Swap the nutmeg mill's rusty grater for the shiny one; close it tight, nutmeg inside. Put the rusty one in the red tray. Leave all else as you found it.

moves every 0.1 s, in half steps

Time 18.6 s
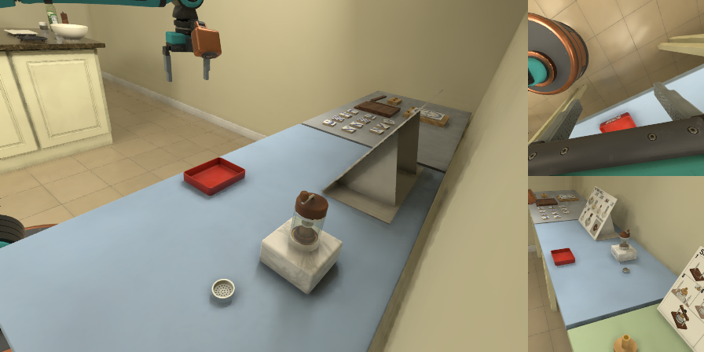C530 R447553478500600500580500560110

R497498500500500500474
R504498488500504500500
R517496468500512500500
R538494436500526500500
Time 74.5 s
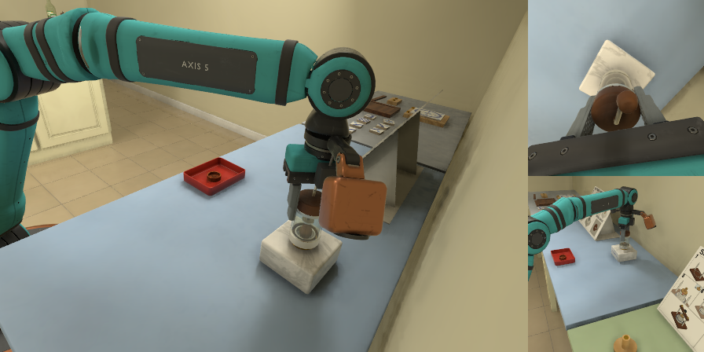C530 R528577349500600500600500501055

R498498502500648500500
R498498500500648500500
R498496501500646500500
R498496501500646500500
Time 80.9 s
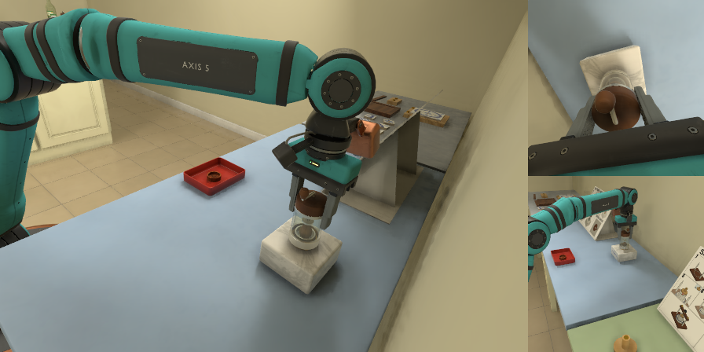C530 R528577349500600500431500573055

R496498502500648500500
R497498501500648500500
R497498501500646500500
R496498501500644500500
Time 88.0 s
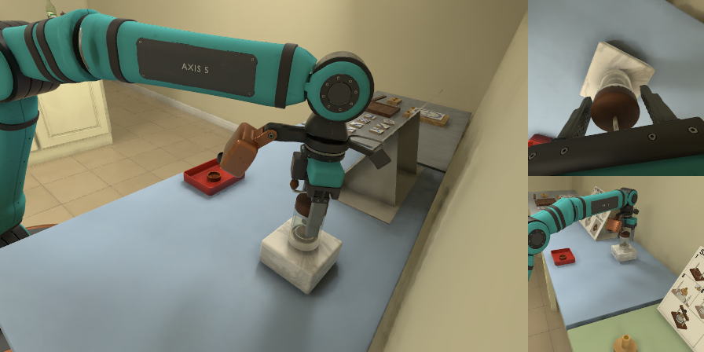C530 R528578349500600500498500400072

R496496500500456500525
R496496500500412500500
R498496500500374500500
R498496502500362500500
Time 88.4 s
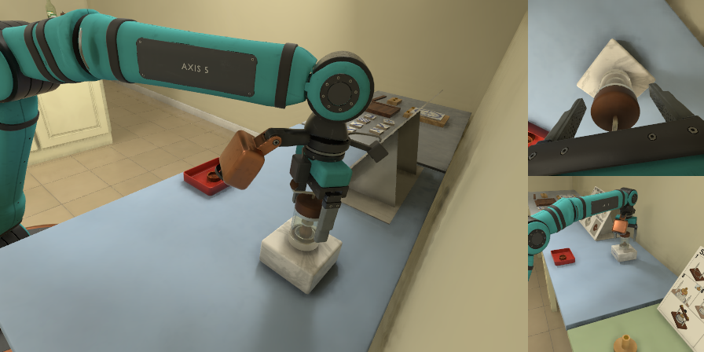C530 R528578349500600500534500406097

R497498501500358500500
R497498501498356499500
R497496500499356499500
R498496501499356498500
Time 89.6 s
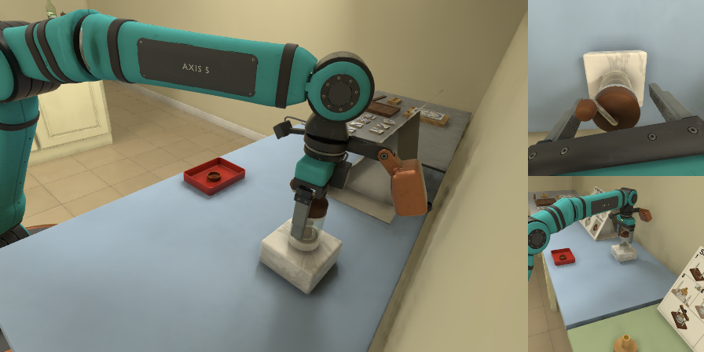C530 R528578349500600500548500588097

R498496501500356500500
R498496500502354500500
R498496500502352500500
R496496499502352500500
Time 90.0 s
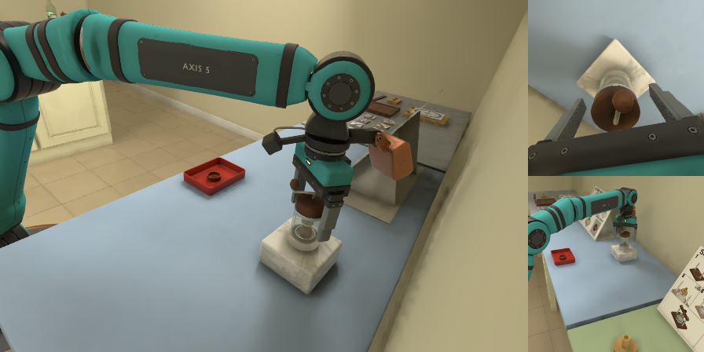C530 R528578349500600500460500592097

R496496500500354500500
R497496500500354500500
R497496500500352500500
R498498501501354502500
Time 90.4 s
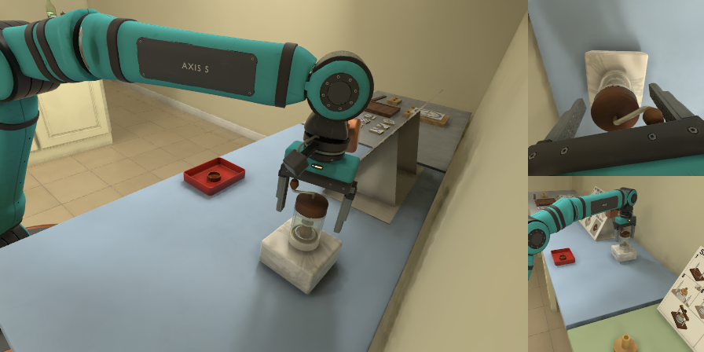C530 R528578349500600499410500543097

R498498501501354502500
R498496500500354500500
R498496500500352500500
R496496501500354500500
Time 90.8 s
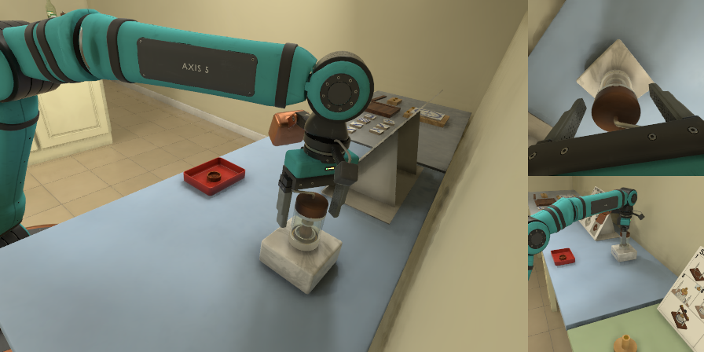C530 R528578349500600500407500464097

R497496501500362500500
R497496500500398500500
R497496500500440500460
R498496501498474501460
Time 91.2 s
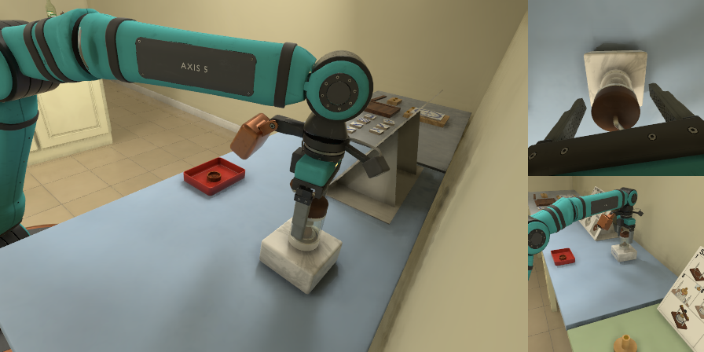C530 R528578349501600500455500410089

R498498501498492501460
R498498501500498500460
R498498501500500500490
R498498501500500500490
R498498501500508500490
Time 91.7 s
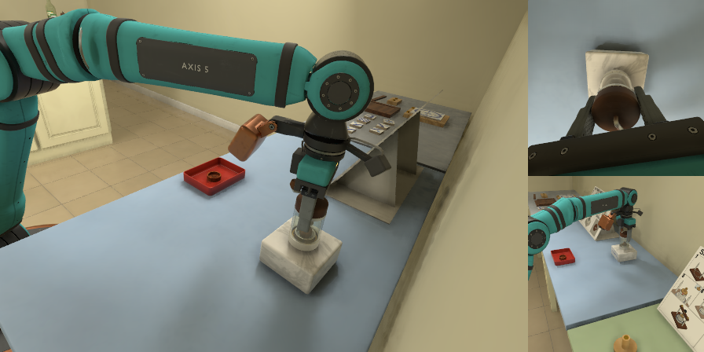C530 R528578349500600500459500409055

R498498501500546500500
R498498501500592500500
R498500501500628500500
R497500500500644500500
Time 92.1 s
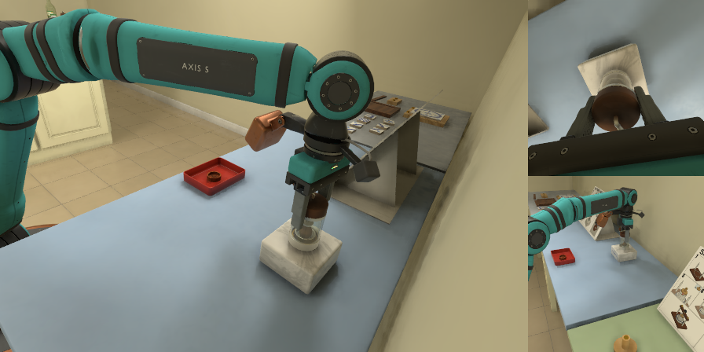C530 R528578349500600500421500438055

R497500500500648500500
R497500501500648500500
R497500501500650500500
R498500502500650500500
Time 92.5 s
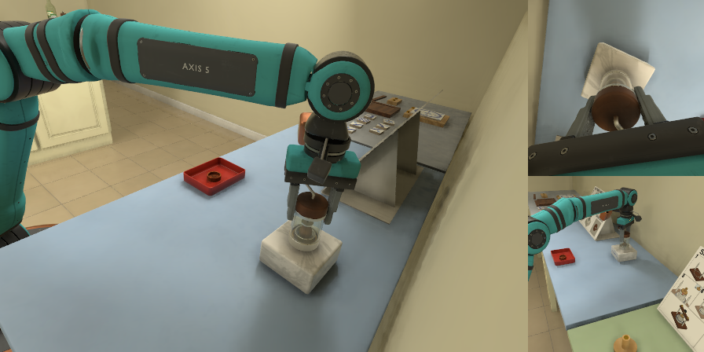C530 R528578349500600500401500516055

R496500500500650500500
R496500501500650500500
R496500502500650500500
R497500500500650500500
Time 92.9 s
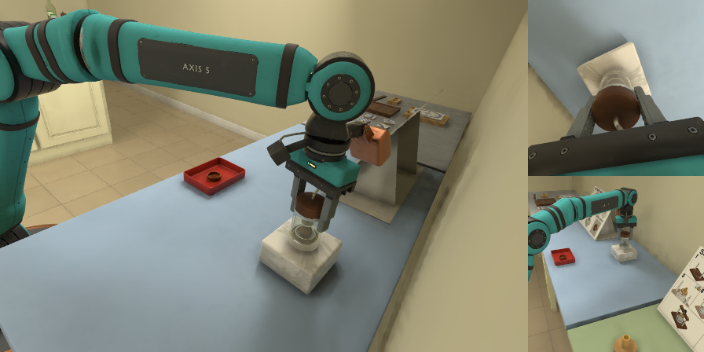C530 R528578349500600500445500584055

R497500500500650500500
R497500501500650500500
R498500501500650500500
R498500502500650500500
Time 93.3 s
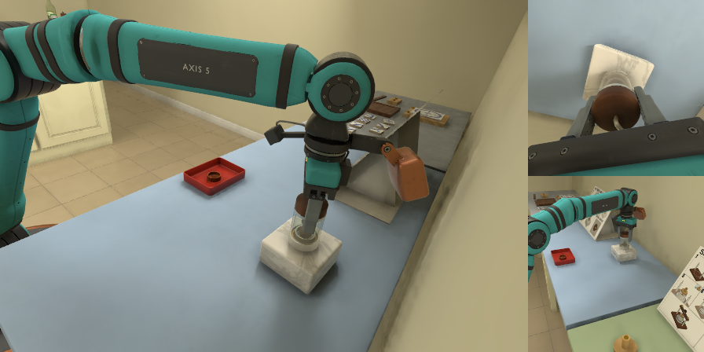C530 R528578349500600500525500597055

R496500501500650500500
R496500501500650500500
R497500502500650500500
R497500500500650500500
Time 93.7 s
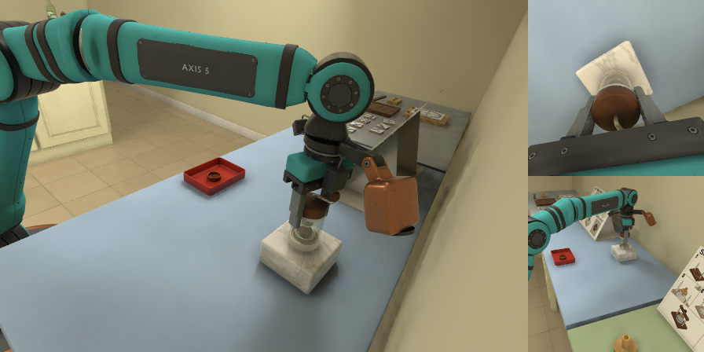C530 R528578349500600500588500547055

R497500501500650500500
R497500501500650500500
R498500502500652500500
R498500500500646500500
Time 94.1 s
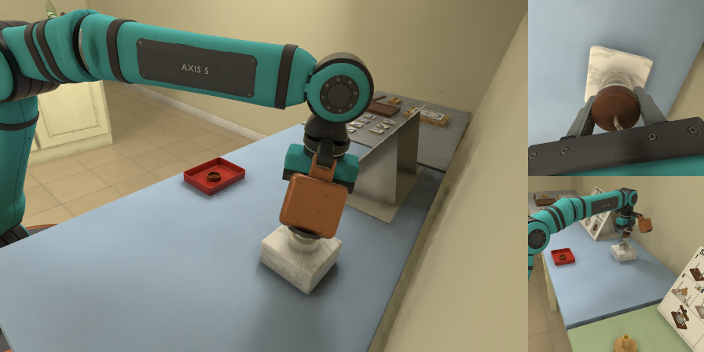C530 R528578349500600500597500476055

R498500500500622500500
R498498501500592500500
R498498501500566500500
R497498500500548500500
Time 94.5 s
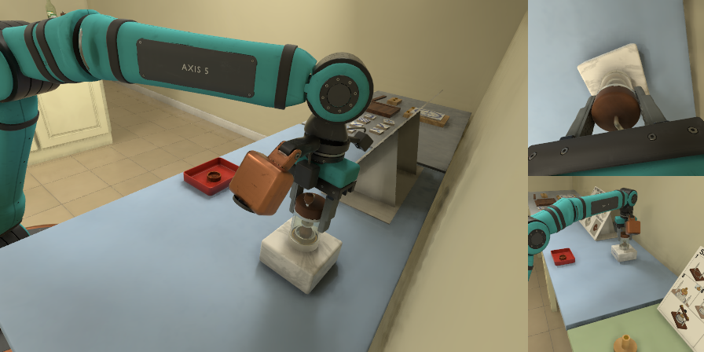C530 R528578349500600500566500425056

R497498500500530500500
hold
R497498500500510500500
hold
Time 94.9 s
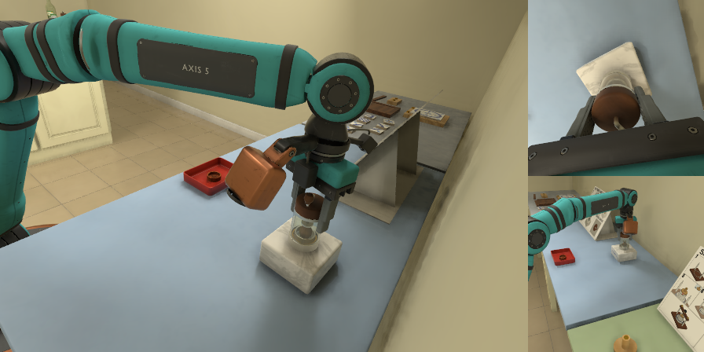C530 R528578349500600500560500420055

hold
hold
R497498500500504500525
hold
hold
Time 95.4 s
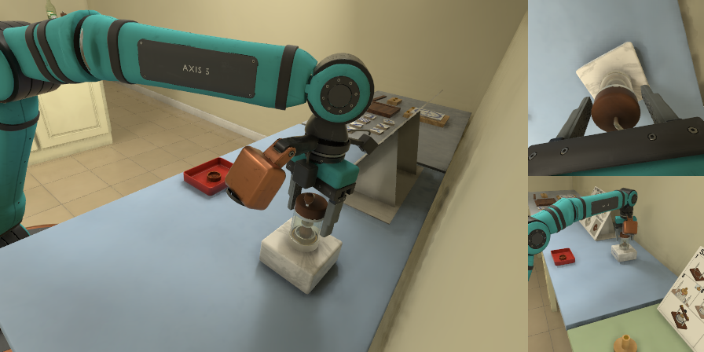C530 R529579349500600500559500419080

hold
hold
hold
R497480500
R497460500
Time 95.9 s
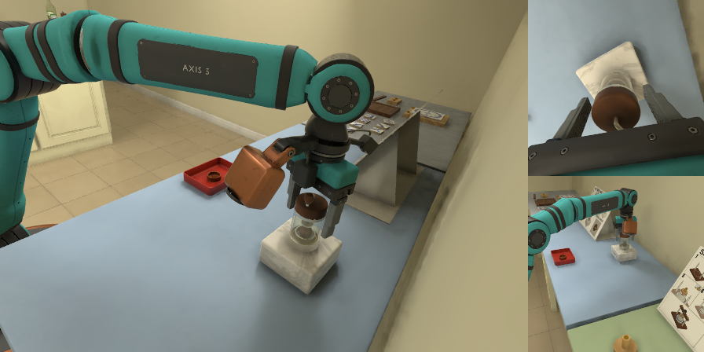C530 R528578349500600500558500418080

R497430500
R497404500
R497388500
R497384500
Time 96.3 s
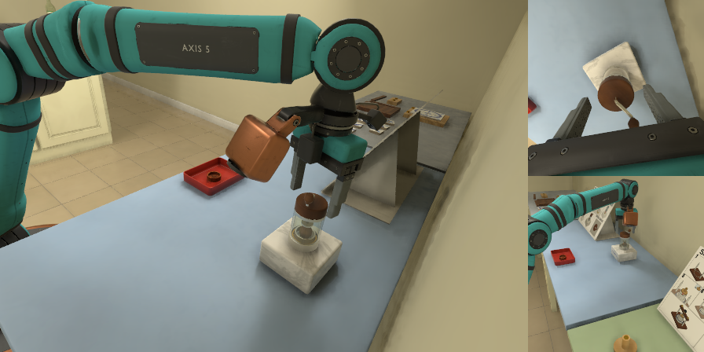C530 R529568349500600500558500418080

R497400500
R496422499
R494452501
R494474501
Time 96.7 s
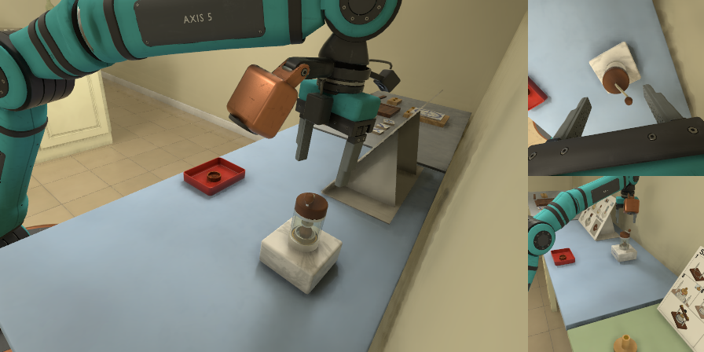C530 R528552349500600500558500418080

hold
hold
hold
hold
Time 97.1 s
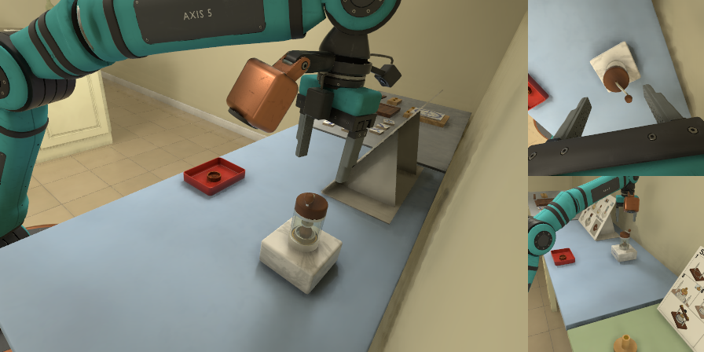C530 R528551349500600500558500418080

hold
hold
hold
hold
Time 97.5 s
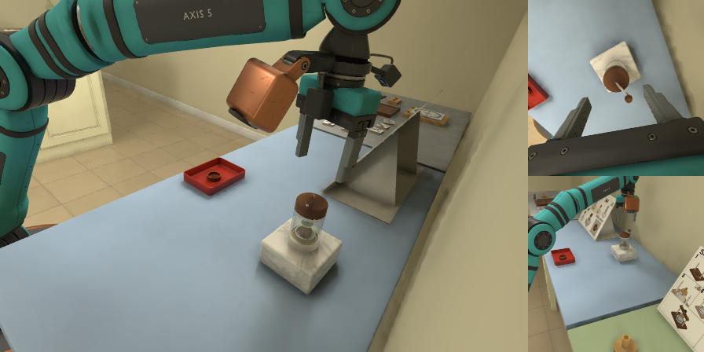C530 R528551349500600500558500418080

hold
hold
hold
hold
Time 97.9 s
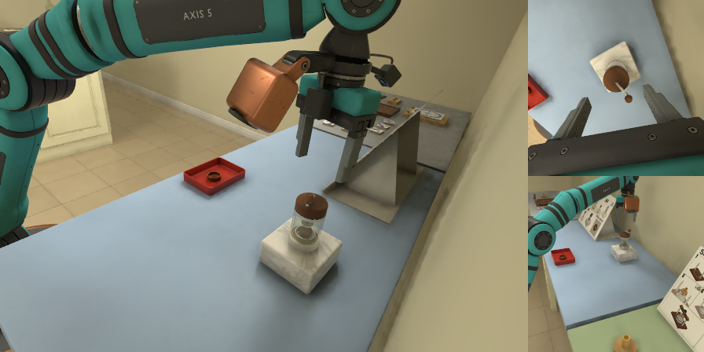C530 R528551349500600500558500418080

done
